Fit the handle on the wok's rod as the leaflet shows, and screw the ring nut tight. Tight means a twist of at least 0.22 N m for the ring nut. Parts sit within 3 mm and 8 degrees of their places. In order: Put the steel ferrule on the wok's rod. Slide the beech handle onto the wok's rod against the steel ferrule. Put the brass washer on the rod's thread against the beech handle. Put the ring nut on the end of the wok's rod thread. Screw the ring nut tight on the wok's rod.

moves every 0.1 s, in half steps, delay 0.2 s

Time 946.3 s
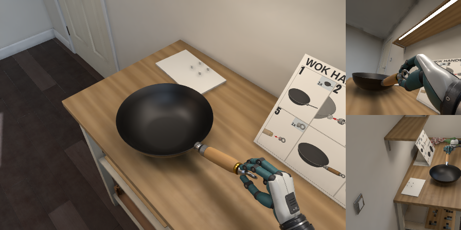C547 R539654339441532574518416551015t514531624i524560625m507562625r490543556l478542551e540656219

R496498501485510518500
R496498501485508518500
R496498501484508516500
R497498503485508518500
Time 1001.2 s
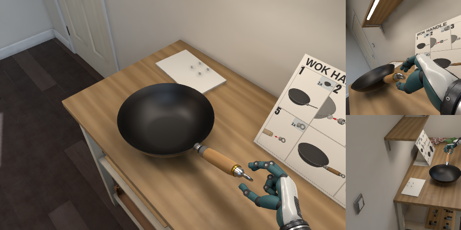C547 R540652335436538567553460574037t515521624i523573625m507574625r490541565l479540559e541653207

hold
R495496497501502497500t500505500i500495500m500495500
R494496496503502497500
Ri500495500
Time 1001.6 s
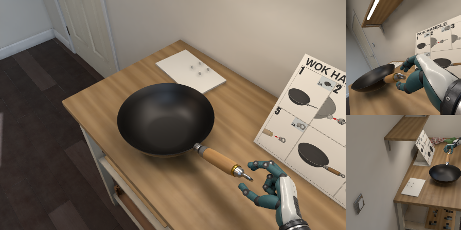C547 R540652335436538567553460574037t515521624i523573625m507574625r490541566l479539560e540654207

Rt500504500i500495500m500495500
Rt500499500i501500500m499500500
R496496501t501508498i500496499m500496499r500500499l500501499
Rt500502500i500499500m500498500r500499500l500501500
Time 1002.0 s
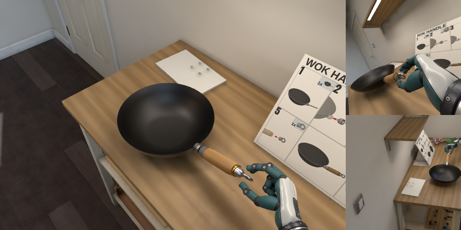C547 R540652335437538568554458573027t515526624i523567625m507568625r490541566l479539560e540654206

Rt501507498i499496499m500496499r500500499l500500499
Rt499501501i500497501m500496501r500500501l500500501
Rt499502501i500496501m500496501
Ri500497501m500496501
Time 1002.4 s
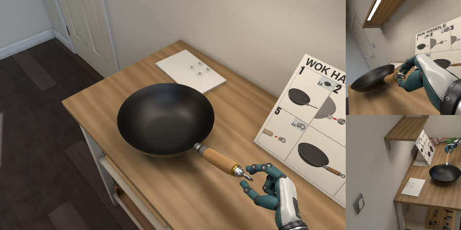C547 R540652335437538568554458573020t516530624i523565625m506565625r490540566l478539559e540654206

Rt500503501i500494500m500495500
Rt500505500i500493500m500494500
Rt500506500i500493500m500494500
Rt500506500i500493500m500494500
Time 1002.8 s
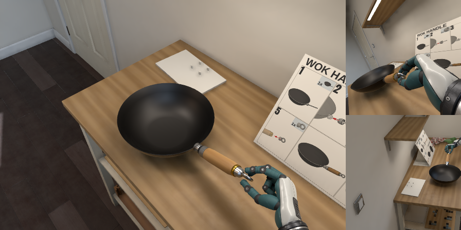C547 R540652335437538568554458573011t515533625i524559626m506559626r490540566l478539560e540654206

Rt500505500i500498499m500494500
Rt500506500i500499499m500499500
Rt501512495i498492497m499494496r500500499l501500499
Rt503524489i497486495m499489493r500500497l501500497
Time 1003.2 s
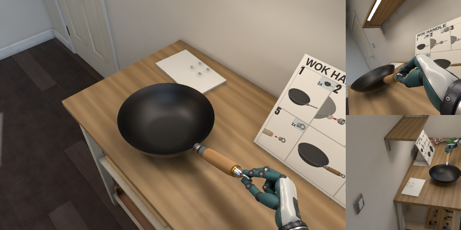C547 R540652335437538568554458573001t515538625i524553626m507553627r490540566l478539560e540654206

Rt504532483i495482492m498483490
Rt504530485r500500497
Ri494485493m498485492r500500497l501500497
Rt501531484i492488494m497487492
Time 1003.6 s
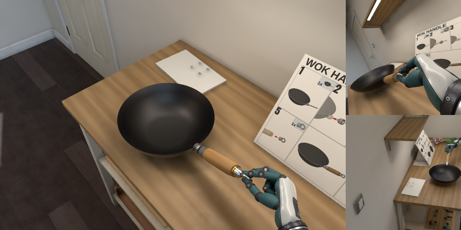C547 R540652335437538568554458573000t517540624i527550625m508552625r490540564l479539557e540654206

R495494497496500506500m498488493r500500497
R495494497489504512500m499487492r500500497l500500498
R496496499483508520500t504528486i498485493m499485491l500500498
R497498499482510523500m500483490r500501497l500500498
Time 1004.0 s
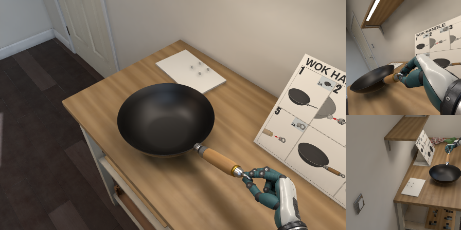C547 R540652335437537568555459573000t515541623i521549625m506553625r491540561l479539555e539655206

R497496499482510523500m496484491l500501498
R496496499482508523500t505529486r499501498
R496496499482508523500t505530485i496489494r499501499
R497496499482508523500i496490495m499482490l500501499
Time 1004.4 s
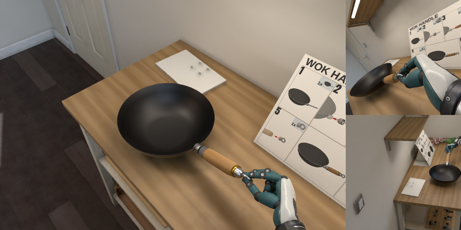C547 R540653335437536569565477572000t514540624i524546624m506554625r491541557l479540552e536658207

R497496497482510523500
R497498499481510525500t508529486i498488494r500501499l500501499
R497498499485506519500
R497496499491502511500
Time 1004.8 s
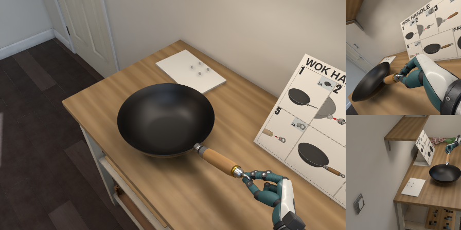C547 R540652335436534569572495569000t512541623i521546624m505556626r490542557l478541551e535659208

hold
hold
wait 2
R497494497496500506500t509529486m499480489r500501500
R497496497491502511500
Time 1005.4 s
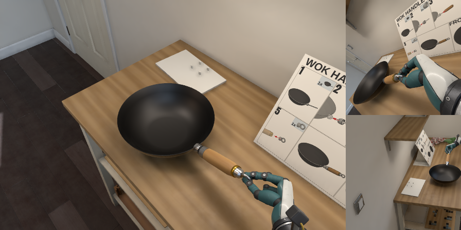C547 R540653335436533569574503567000t513540623i523545623m505556626r490542556l478542551e535660209

R497496499488504514500
R497494499490504514500i497490495
R497494499492502509500
hold
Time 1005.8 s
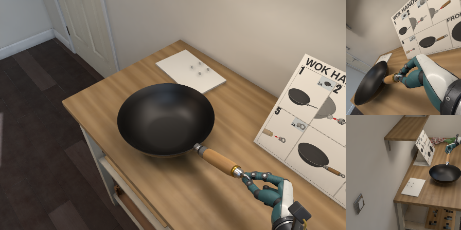C547 R540653335436533569575509566000t513540623i523545623m508556626r490543556l478542551e535660209

Rt513529486m496479488
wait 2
Rt507515495i502494498m498489495
Rt499500500i499500500m499500500
Rt500498500i499502500m500502500
Rt500497500i497504500m500504500
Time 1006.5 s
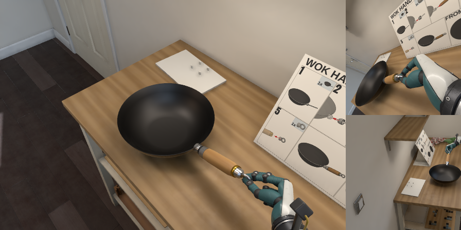C547 R540652335435532569576514564000t511540623i518546623m509556626r490543556l478542551e535660210

Rt502491500i498512501m500509499r500499502l500499501
Rt504479500i499524501m499517498r500500504l500498505
Rt504481501i502525502r500499503l500499504
Ri504519501m499511499r500498506l501498504
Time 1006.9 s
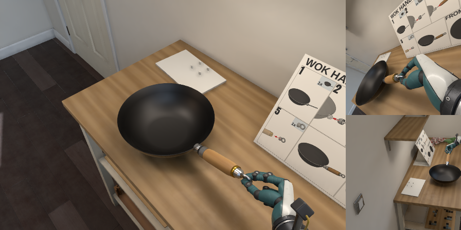C547 R540652335435532569575514564002t509537624i517548624m509560627r490543556l478542551e536659210

Rt502495500i506513501m499503500r500498505l501499504
Rr500500504l501499504
Rt501499500i503503500r500500502
Rr500500502
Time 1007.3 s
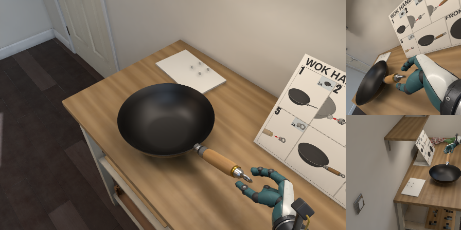C547 R540652335435532569575515564044t514517625i520574625m507578625r490540563l479539556e536659210

Rl500500501
hold
R497496499
hold
R497496499
R499496496
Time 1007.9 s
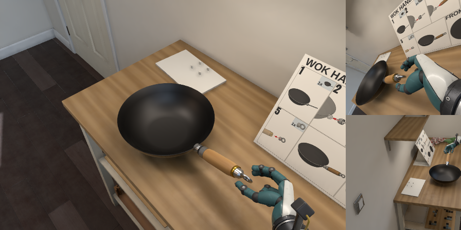C547 R540652335435532569575515564047t515516625i523577625m507578625r490541566l479539559e536659210

R502494493
R503492491
R508490487
R515488481
